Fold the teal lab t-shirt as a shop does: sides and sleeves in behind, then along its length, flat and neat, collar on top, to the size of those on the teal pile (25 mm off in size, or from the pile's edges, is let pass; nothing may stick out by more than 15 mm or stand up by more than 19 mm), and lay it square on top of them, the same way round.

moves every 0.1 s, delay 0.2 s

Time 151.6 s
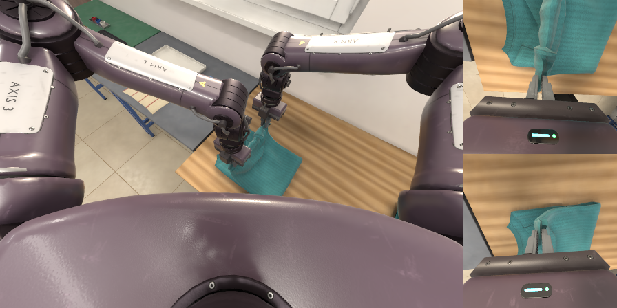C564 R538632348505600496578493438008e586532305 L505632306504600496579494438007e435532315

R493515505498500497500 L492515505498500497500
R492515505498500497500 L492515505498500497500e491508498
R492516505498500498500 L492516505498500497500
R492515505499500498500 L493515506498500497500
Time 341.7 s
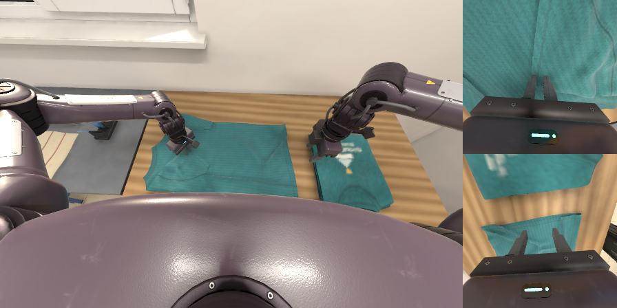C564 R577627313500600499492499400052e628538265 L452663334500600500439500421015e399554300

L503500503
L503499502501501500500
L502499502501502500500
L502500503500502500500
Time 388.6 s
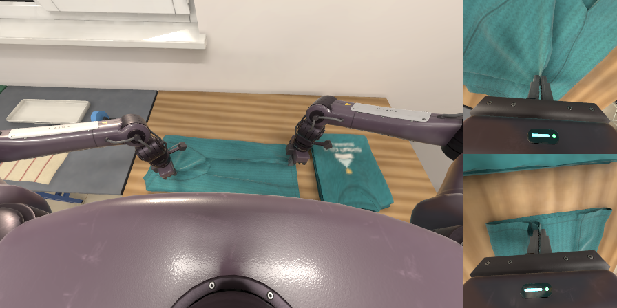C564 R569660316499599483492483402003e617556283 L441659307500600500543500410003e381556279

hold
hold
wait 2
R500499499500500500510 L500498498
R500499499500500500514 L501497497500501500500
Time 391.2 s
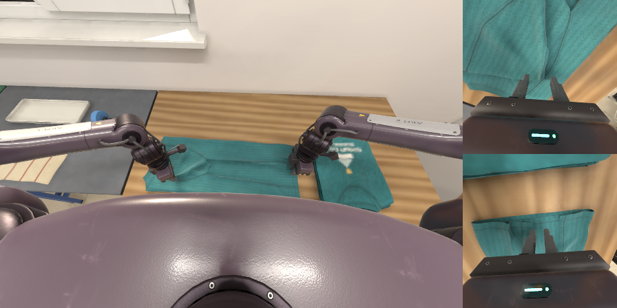C564 R569656306499600490492490401017e623553275 L442654304501600500540500408044e380554277

R504483503503500499500 L497482503500502500500
R504482503503500499504 L497482503500503500500
R505481503503500500500 L496483503500504500500
R505481503503500500503 L494483504500505500500
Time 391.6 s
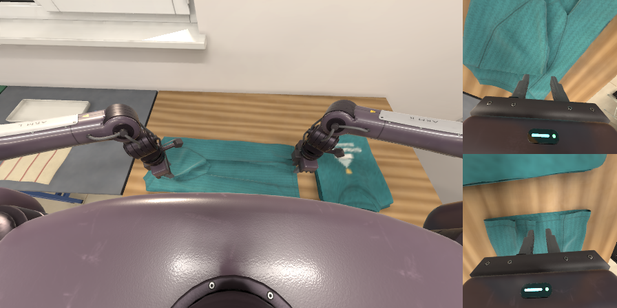C564 R570650307500600494492494400028e625551272 L441646305501600500538500408044e379551275

R505482503503500500500 L492483506500505500500
R505482504503500500503 L491484507500505501500
R506483504 L490485507500505501500
R506482504500500500503 L489485508500505500500
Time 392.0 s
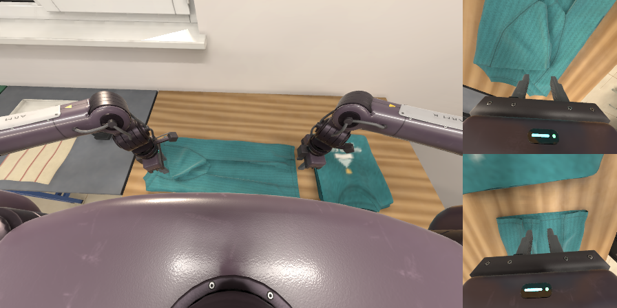C564 R572641309500600499492499400034e627548268 L438638308501600500531500405044e377549273

R507483503500500500500 L487485509500505500500
R507483503e501490497 L487486510500505500500e499499498
R507484503e499488499 L487488510500504500500e498497497
R507485504500500500504e501488498 L487490508500503500500e498495496
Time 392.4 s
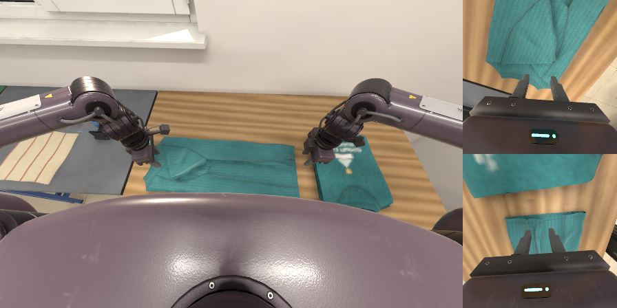C564 R575634311499600500492500400037e628546265 L433632312500600500524500403044e376547270

R506489502e500491499 L490492507500503500500
R504492501e498493501 L494494504
L497497502
R500498500
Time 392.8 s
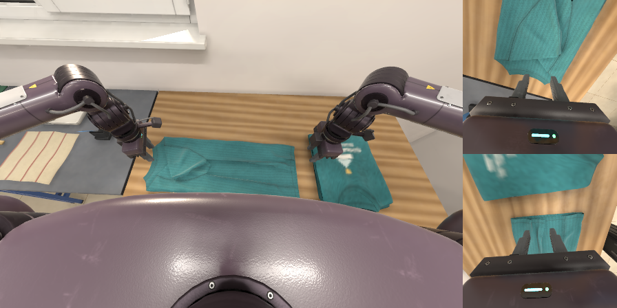C564 R578629313500600500492500400041e629542263 L428628316501600500519500402044e376546268

L500499499
hold
hold
hold
L503501499
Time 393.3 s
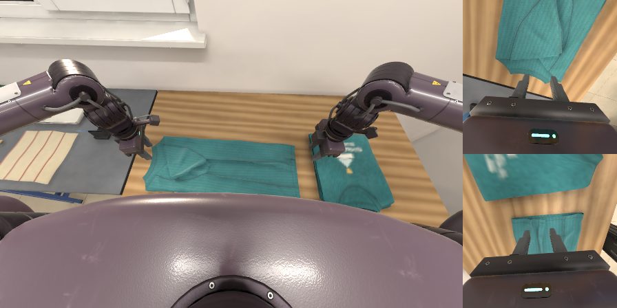C564 R578627313500600500492500400041e629540263 L428627316500600500519500402044e375546267

L507502499501499500496
L511504499501498500500
L515506499500496500492e506497515
L518508498500495500500e507495518
Re499502502 L519509498500495500496e509496520
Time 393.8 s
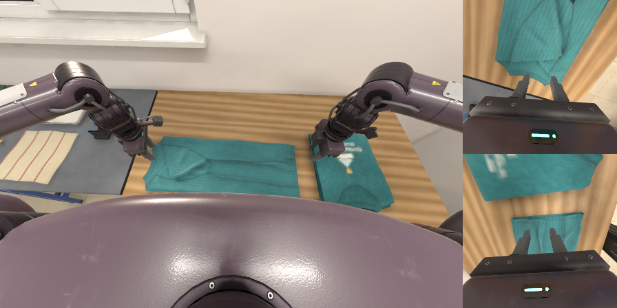C564 R578627313500600500492500400041e629540263 L431628316500600501520501402040e376546269

L519511498500495500500e508499519
L518511499500495500496
L518512498500495500500
L516513498500495500496
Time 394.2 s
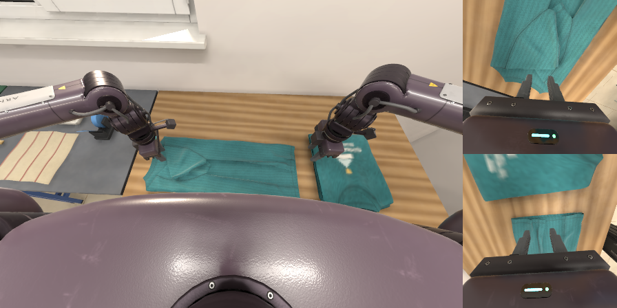C564 R578628313500600500492500400041e629540263 L439633316500600500528500404032e380545277

L514514499500494500500
L513514499500494500495
L512514498501495500500
L511515498501495500497
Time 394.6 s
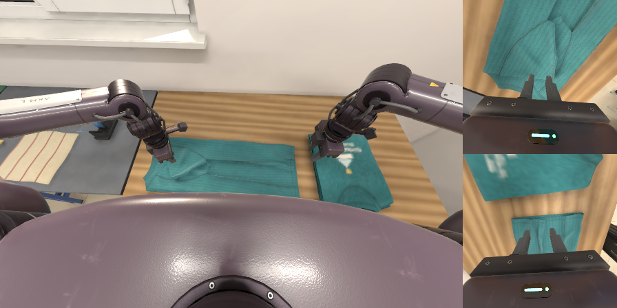C564 R578628313500600500492500400041e629540263 L446639316500600500536500407024e384547285

L509515498500495500500
L508515499500496499500
L506517499
L506518499500499500500
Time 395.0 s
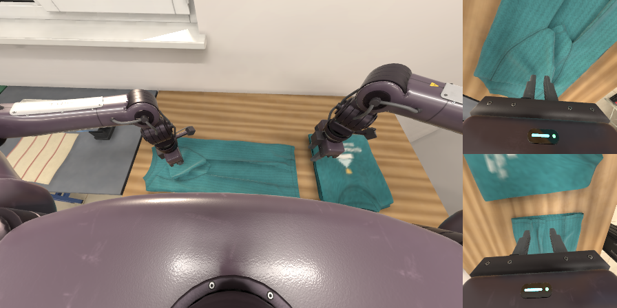C564 R578628313500600500492500400041e629540263 L451646315500600500543501410016e388551290

L505518499
L505518499e507505508
L503517499
L502515499501500500497
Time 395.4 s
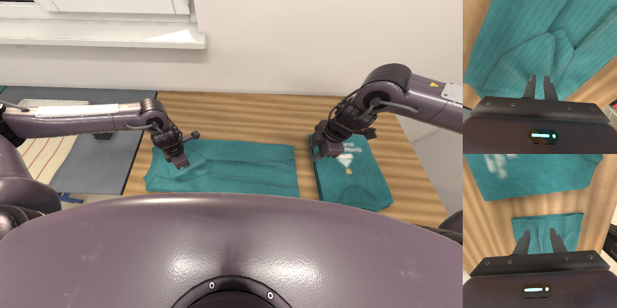C564 R578628313500600500492500400041e629540263 L454654315500600500545500411016e391555293

L501511498
L500507499
L499503501
L498500502
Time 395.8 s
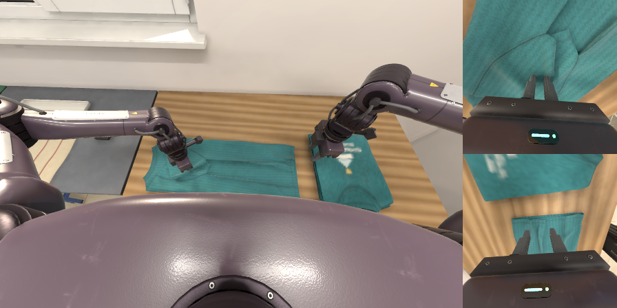C564 R578628313499600500492500400041e629540263 L455661315500600501546501411014e393557294

L498499503
L497500504
L496500505
L496499506
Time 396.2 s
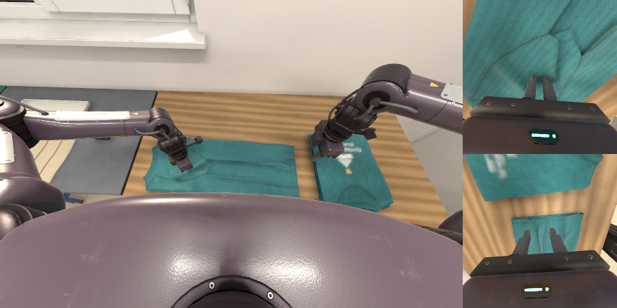C564 R578628313499600500492500400041e629540263 L454662316500600501546501411013e393557294

L496499506
L496500505
L497500505
L497500506
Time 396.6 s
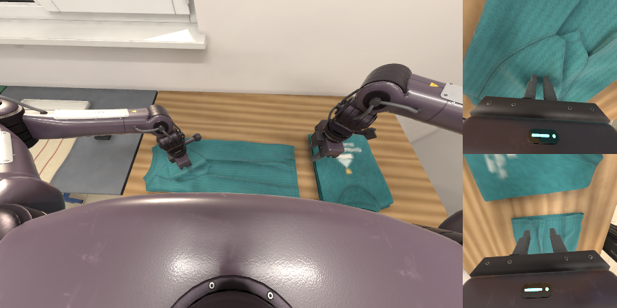C564 R578628313499600500492500400041e629540263 L453662319500600501546501411013e393557294

L496500506
L496499505
L496499505
L497500505
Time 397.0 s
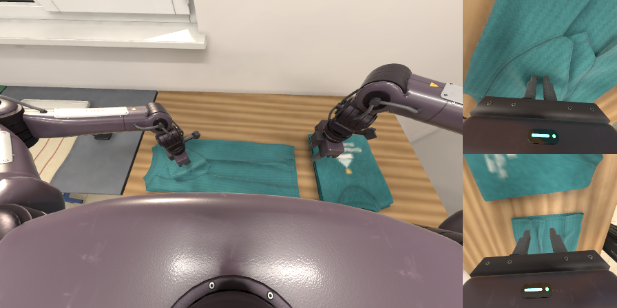C564 R578628313500600500492500400041e629540263 L452662321500600501546501411013e393557294

L498500504
L498499502
L499499501
hold
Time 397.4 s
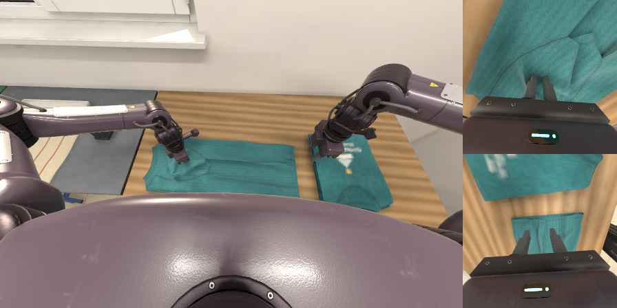C564 R578628313500600500492500400041e629540263 L450662324500600501546501411013e393557294

hold
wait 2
L500500498
L501500496
L502500494
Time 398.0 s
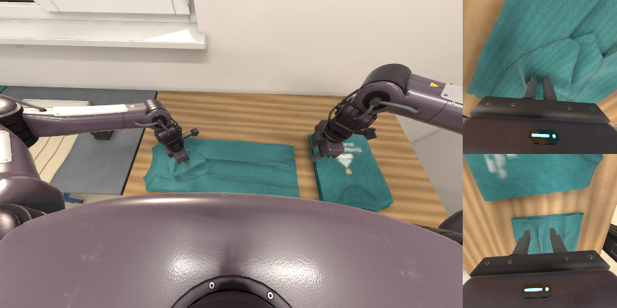C564 R578628313500600500492500400041e629540263 L450662325500600501545501411013e393557294

L502499493
L503499493
L503500493
L503500493
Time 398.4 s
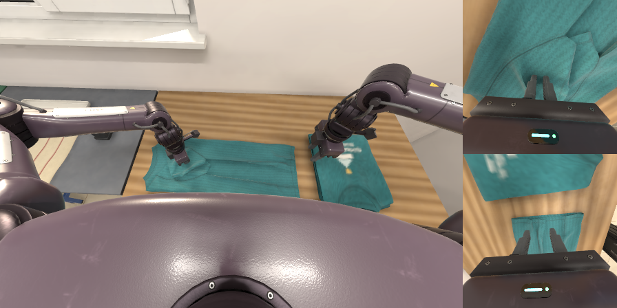C564 R578628313499600500492500400041e629540263 L451662322500600501545501411013e392557294

L503500492
L504499492499500500500
L503499492
L503500493
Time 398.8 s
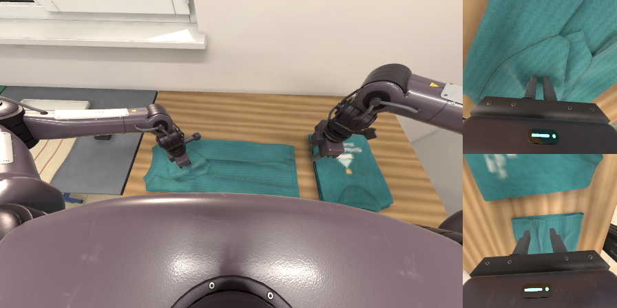C564 R578628313499600500492500400041e629540263 L453662319500600500545501411013e392557294

L503500493
L504499493
L503499493
L502500494
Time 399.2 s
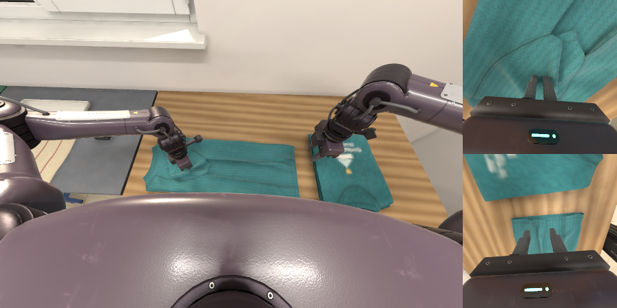C564 R578628313500600500492500400041e629540263 L454662317500600500546500411013e393558294

L501500495
L501496497
L500492498
L500487499e499492501
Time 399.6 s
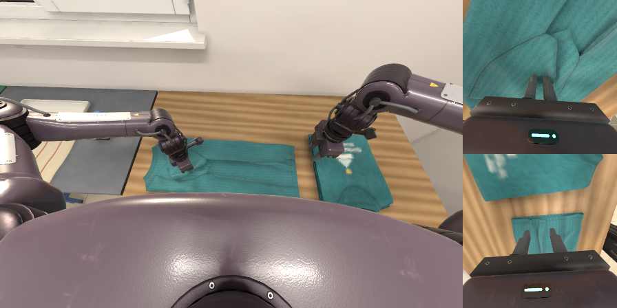C564 R578628313499600500492500400041e629540263 L455662315500600500545500411013e393558294

L500483499500500500503e498489501
L500481499
L499482499500500500508
L497482499
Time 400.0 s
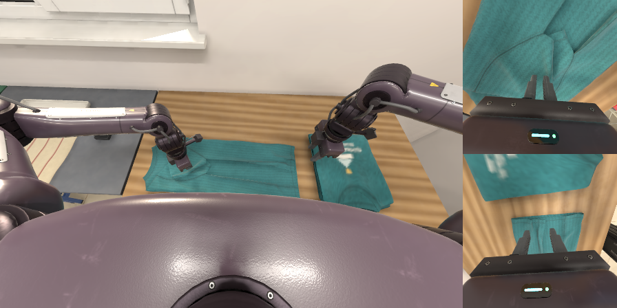C564 R578628313500600500492500400041e629540263 L455656314500600500546500411013e392555294

L495482500500500500504
L492483501
L489484500500500500505
L488484500
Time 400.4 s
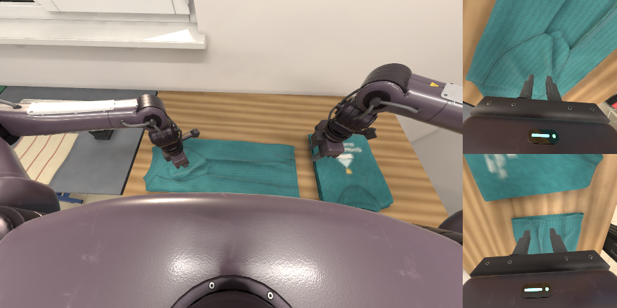C564 R578628313499600500492500400041e629540263 L454648315500600500546500411025e390552292

L485484501500500500504
L483485501
L481486502500500500504
L481488502
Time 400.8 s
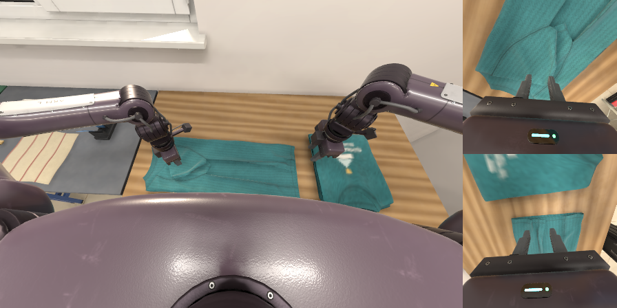C564 R578628313499600500492500400041e629540263 L448641315500600500545500411034e386549287

L482489502
L485492501
L490495501
L495497500
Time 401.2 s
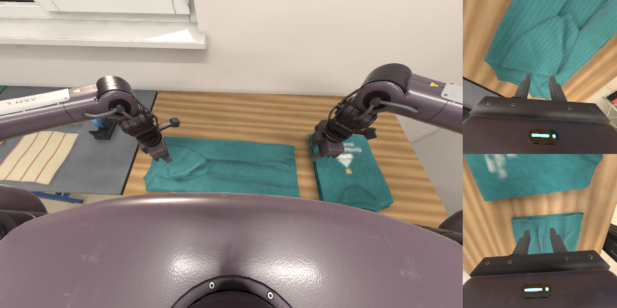C564 R578628313500600500492500400041e629540263 L440636317500600500545500411038e381547280

L498498499500500500503
hold
L500500499
hold
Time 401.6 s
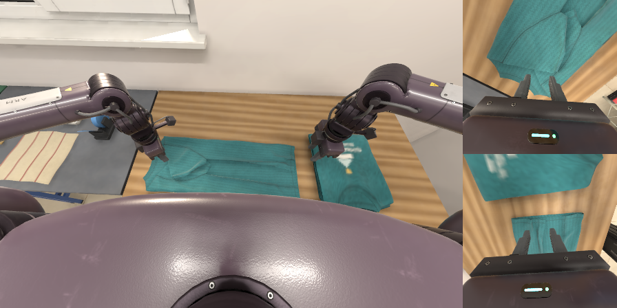C564 R578628313500600500492500400041e629540263 L438635317500600500545500411038e380547277

L500500499500500500503
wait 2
R500500499500499500500 L503499498500499500500
R499500500500498500500 L507499497
R498501501500496500500 L513500495500498500500
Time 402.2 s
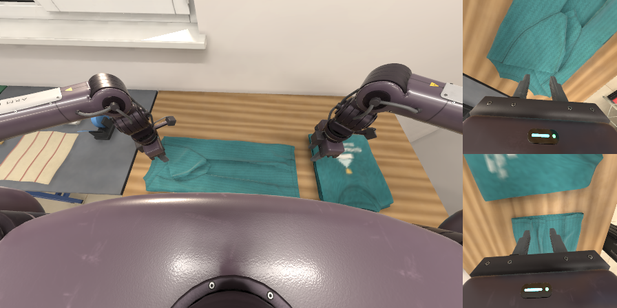C564 R578628313500600500492500400041e629540263 L438635317500600500545500411041e380547277

R497501502500495500500 L518500493500498500500
R496501503500493500500e498500506 L522499492500497500500e512490520
R496501503501492500500e496499508 L525499491500497500500e516484523
R496502503500492499500 L528499491500496500500e518489525
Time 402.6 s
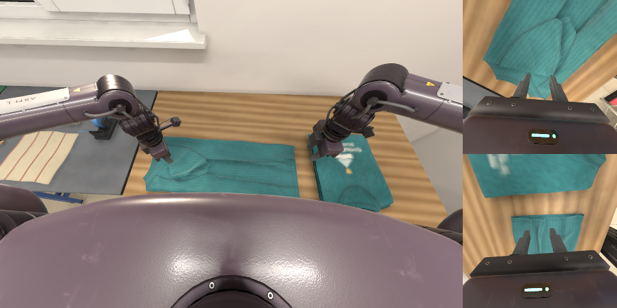C564 R577628314500600500498500400041e628540265 L443635315500600500548500412041e382547281

R495503503500491500500 L530500489500496500500e520494526
R495503504500490500500 L530500489500496500500
R495502504500491500500 L531500489500496500500e524495526
R494502503500491500500 L531500489500496500500e527491526
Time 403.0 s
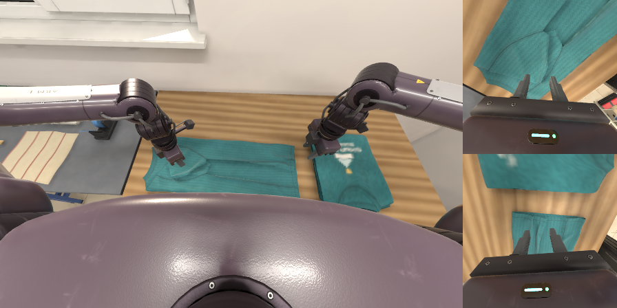C564 R575629316500600500511500401041e627540268 L455635311500600500553500415041e389542292

R495502503501490500500 L531500489500496500500e530494525
R495502504501490500500 L531500489500496500500e530499523
R494502504500491500500 L531499489500496499500
R494502504500491500500 L531500489500496499500e531500518
